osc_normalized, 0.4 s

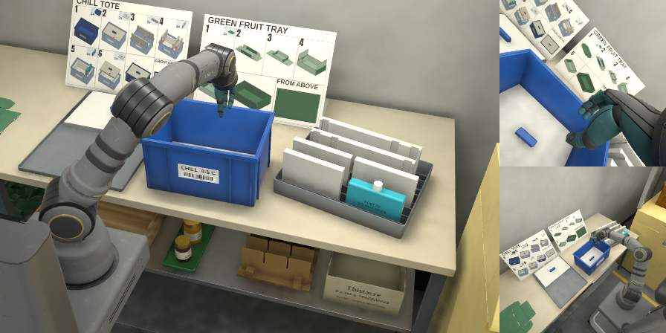R 544 -165 1073, -6 2 -100, 100 2 -6, 35, tips 13 15 105, 18 63 105, 4 63 105. Base. Camera -626 -535 1885, 75 19 -63, 26 -96 2

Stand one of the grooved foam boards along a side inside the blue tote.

[0.358, -0.458, 0.007, -0.072, -0.445, -0.270, 0.13, 0.000, 0.000, 0.000, 0.000, 0.000, 0.000, 0.000, 0.000, 0.000, 0.000, 0.000, 0.000]
